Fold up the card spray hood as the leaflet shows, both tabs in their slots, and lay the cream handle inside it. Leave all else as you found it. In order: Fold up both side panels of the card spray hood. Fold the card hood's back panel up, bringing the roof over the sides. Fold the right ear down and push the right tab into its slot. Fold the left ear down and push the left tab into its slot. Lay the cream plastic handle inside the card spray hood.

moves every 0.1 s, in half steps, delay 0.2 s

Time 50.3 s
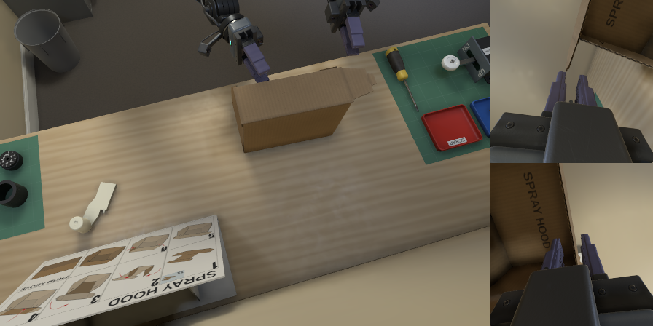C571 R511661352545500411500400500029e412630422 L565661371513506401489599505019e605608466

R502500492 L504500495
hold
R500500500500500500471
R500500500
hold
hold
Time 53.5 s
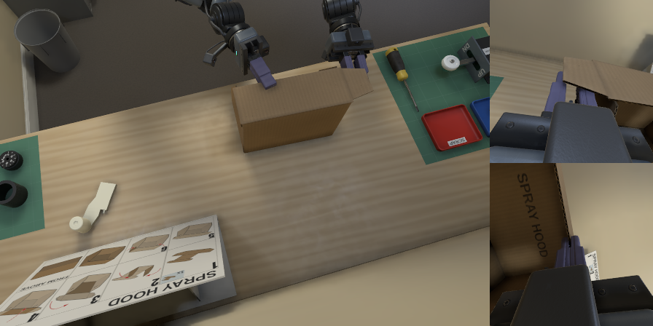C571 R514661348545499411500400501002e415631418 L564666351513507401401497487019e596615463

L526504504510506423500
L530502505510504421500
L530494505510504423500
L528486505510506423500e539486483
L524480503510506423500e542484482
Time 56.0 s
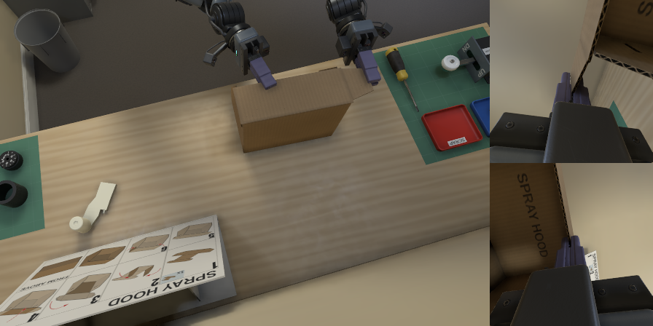C571 R514661348545499411500400501002e416631418 L570660350520500402500600500006e603617455

L498502499
hold
hold
hold
hold
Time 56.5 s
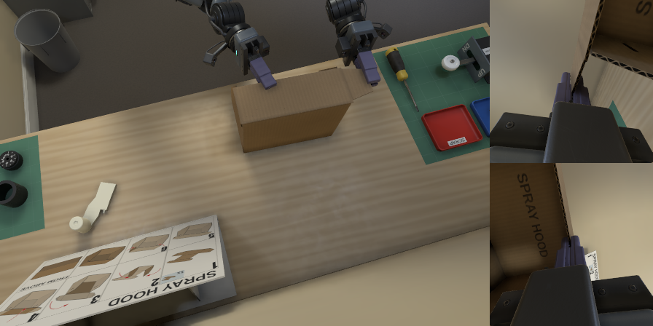C571 R514661348545499411500400501002e416631418 L570661350520500402500600500006e603617455

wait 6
L499500502500502500540
L499500502500502500540
L499500502500500500540
L498500499500500500540
L500500500500500500534
hold
hold
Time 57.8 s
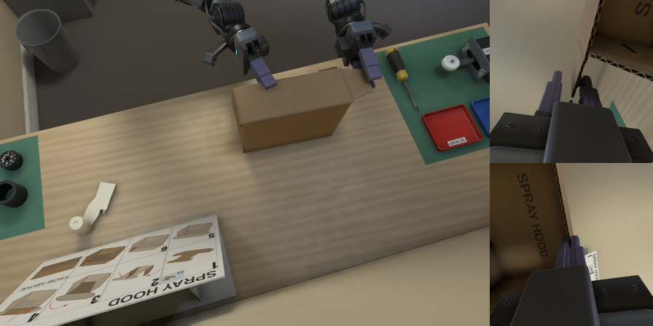C571 R514661348545499411500400501002e416631418 L570661350520500402500600500036e603617455

hold
L498502499500504500500
L492512504501514496500
L489522509502526492500
L492526506503532490500
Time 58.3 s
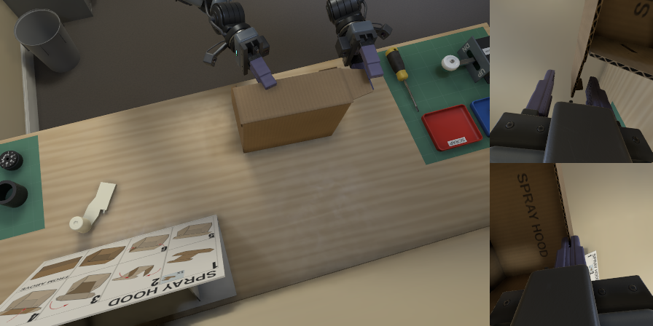C571 R514661348545499411500400501002e416631418 L569661350517500402500600500049e603617455

L497528501505532491500
L499528497504532493500
L497526497504532493500
L491524495505532491500
L487524494505530491500
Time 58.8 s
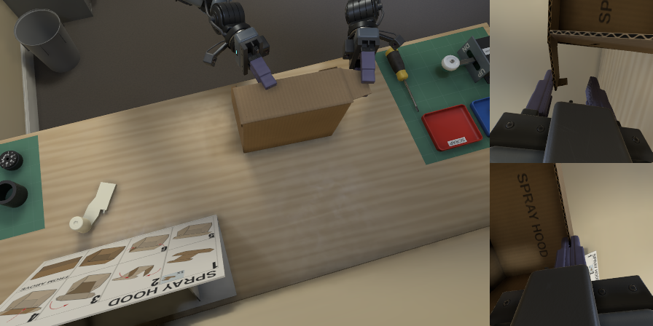C571 R514661348545499411500400501002e416631418 L568668350488502401509600501049e616611449

L485522495505518491500
L482518496505506491500
L482514498
L484510497501500498500
L484508497
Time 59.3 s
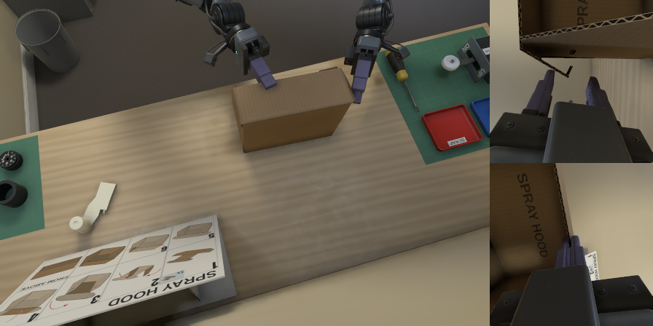C571 R514661348545499411500400501002e416631418 L564674349472508404517599503049e623609442

L486504498
L488502498
L489502496
L487502496
L486500498
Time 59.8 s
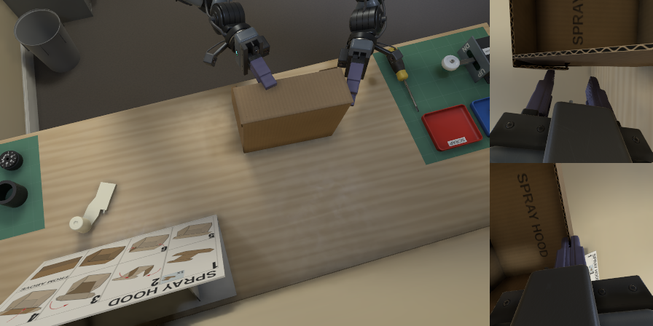C571 R514661348545499411500400501002e416631418 L561675349472508404517599503049e621611442

hold
hold
L508500502
L517500505
L518500504
